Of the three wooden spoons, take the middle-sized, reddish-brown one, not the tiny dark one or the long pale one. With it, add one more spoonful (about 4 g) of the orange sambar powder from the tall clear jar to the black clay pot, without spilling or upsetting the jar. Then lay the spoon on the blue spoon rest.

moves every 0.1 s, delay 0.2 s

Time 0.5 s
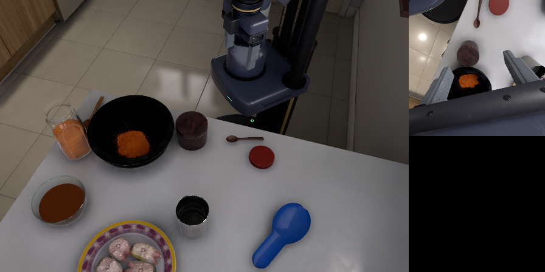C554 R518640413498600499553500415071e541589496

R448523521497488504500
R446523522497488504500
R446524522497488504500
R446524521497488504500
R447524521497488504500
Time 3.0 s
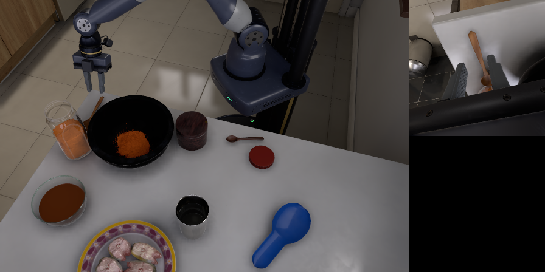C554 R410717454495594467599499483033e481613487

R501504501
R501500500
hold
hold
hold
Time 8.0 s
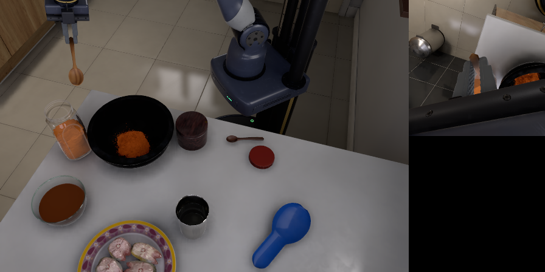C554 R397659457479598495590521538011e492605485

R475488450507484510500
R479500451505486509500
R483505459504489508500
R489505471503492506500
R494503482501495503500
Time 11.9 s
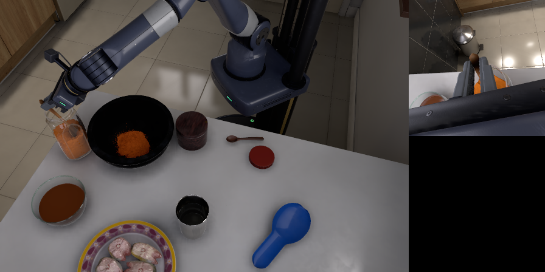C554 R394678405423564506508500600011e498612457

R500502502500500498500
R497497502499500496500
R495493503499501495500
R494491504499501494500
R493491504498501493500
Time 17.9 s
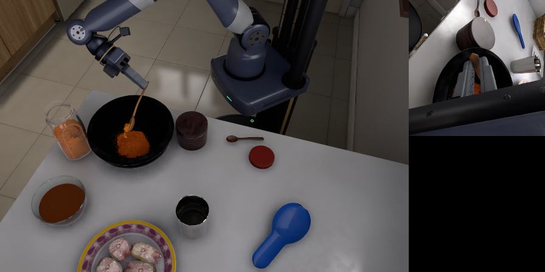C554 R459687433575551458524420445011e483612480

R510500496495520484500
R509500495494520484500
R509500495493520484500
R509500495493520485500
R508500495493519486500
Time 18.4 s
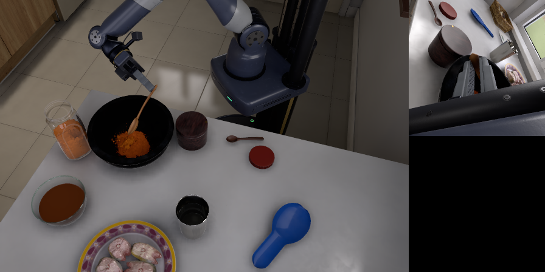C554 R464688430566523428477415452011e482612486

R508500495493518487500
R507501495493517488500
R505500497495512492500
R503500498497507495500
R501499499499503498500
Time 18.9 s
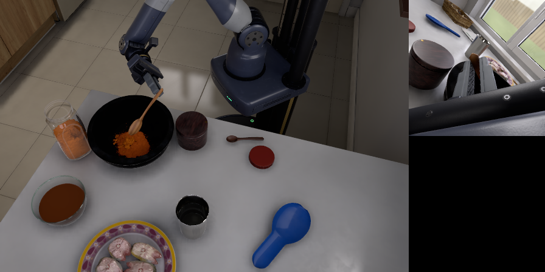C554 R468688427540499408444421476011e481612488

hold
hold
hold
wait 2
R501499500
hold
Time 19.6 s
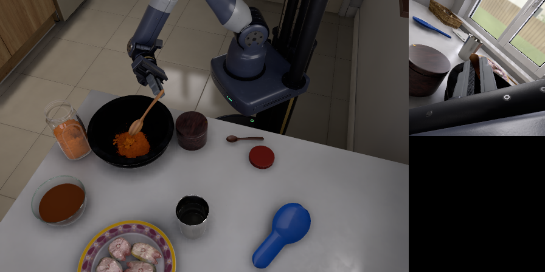C554 R468688427536497407441422480011e481612488

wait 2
R502497500501498503500
R503493500503495508500
R504488500506492514500
R504485500508489518500
R506484499509487520500
R508484497510488521500
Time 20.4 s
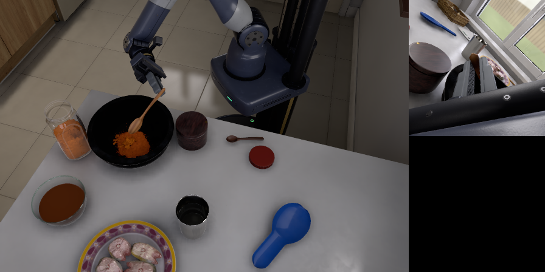C554 R470684427544509411455416470011e489606488

R513485494510489522500
R519487490510489522500
R526489484510490522500
R533492480511491522500
R541495475511492521500
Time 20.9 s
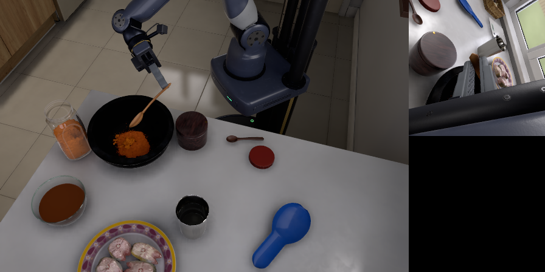C554 R478676422551548428505415447011e510595487

R547497471510492521500
R551500468509493519500
R552502467508495517500
R551503467507496515500
R552504466506496514500
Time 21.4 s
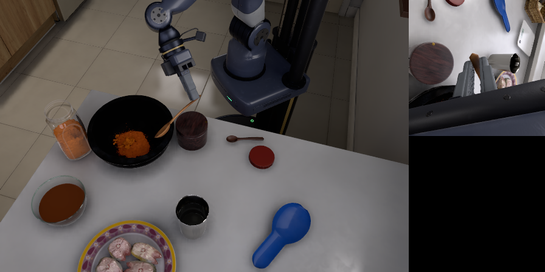C554 R504676405536576446542436436011e534590491

R552505465506497513500
R552506466507498512500
R552508466507498512500
R552510466506497513500
R550513467506498512500
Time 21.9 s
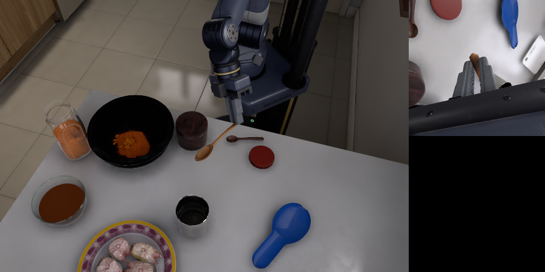C554 R529678389518589457558455432011e539590486

R548515468507499512500
R547518468506498512500
R545521470506498512500
R541526473505499511500
R537529475505500510500
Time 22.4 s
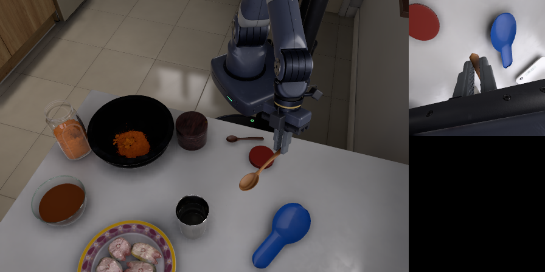C554 R556687371497595468569479431011e548596463

R532534479504499508500
R526538483503499507500
R518539488502500505500
R512538492501500503500
R507529496501500502500
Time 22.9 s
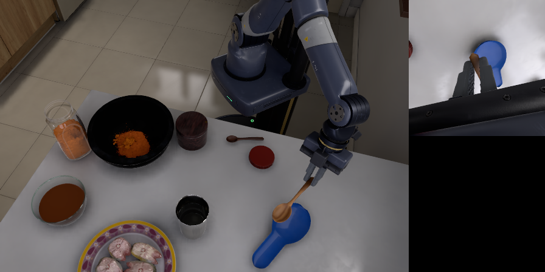C554 R575705359481595477572497431011e562611443

R503518498
R501508500
hold
hold
hold
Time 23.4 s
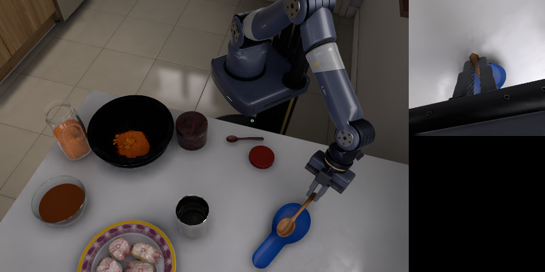C554 R577717357479595478572500430011e565616438

hold
hold
R498499501
hold
hold
R499499501
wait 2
R500502500
R499505500
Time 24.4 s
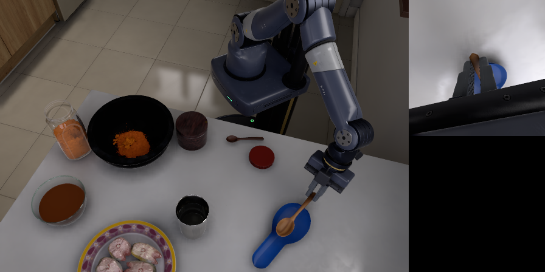C554 R577717357479595478572500430011e564616438

R499509501
R499512501
R500510500
R500507501500500500510
R500503501500500500507
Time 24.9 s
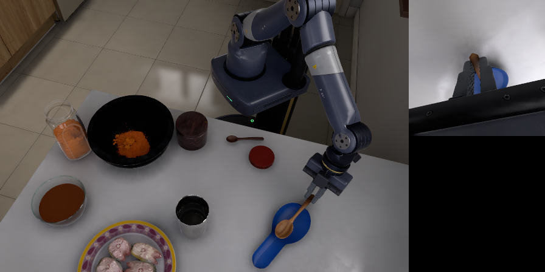C554 R577722357478595478572500431011e565618436

hold
hold
R499499501
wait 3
R500494501
R500486501500500500540
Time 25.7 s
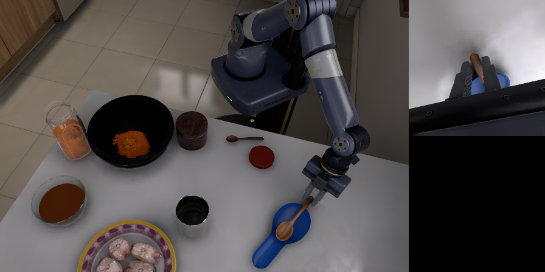C554 R577722357478595478572500431018e565618436

R499474503500500500540
R499465507500500500540
R499458511500500500540
R498456513
R498457515
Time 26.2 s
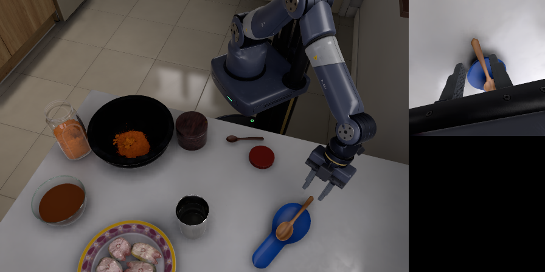C554 R577708359478595478572500431048e563611442

R499462515
R499473512
R499483507
R499492504500500500500
R499497501
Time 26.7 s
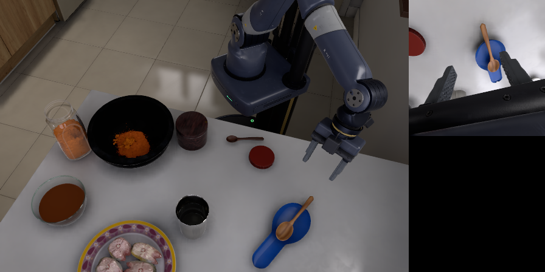C554 R576691365478595478572500431070e560604452

hold
hold
hold
hold
hold
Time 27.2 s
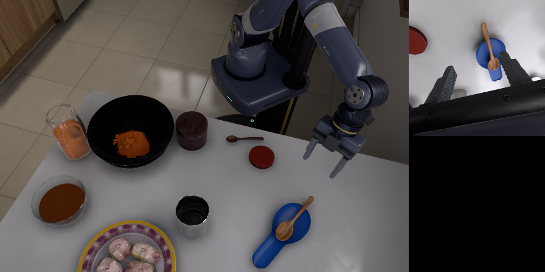C554 R576690365478595478572500431070e560604453

hold
hold
hold
hold
hold
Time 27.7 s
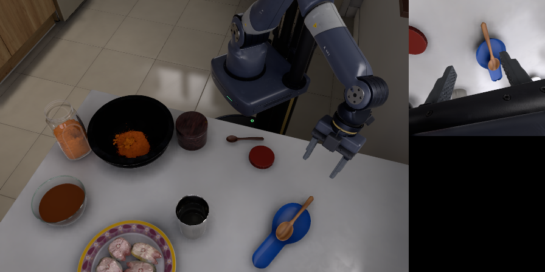C554 R576690365478595478572500431070e560604452

done
